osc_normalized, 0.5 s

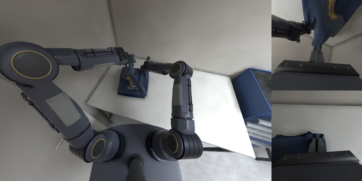R 743 -107 898, 61 -7 -79, -13 -99 -1, 6. L 584 41 1139, 68 -18 -71, 2 97 -24, 3. Base. Head 0 57. Camera 43 0 1588, 54 0 -84, 0 -100 0

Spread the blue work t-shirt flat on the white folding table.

[-0.029, -0.001, 0.129, 0.031, -0.018, -0.033, 0.88, -0.005, 0.010, 0.066, -0.047, 0.005, 0.060, 1.00, 0.000, 0.000, 0.000, 0.000, 0.000]
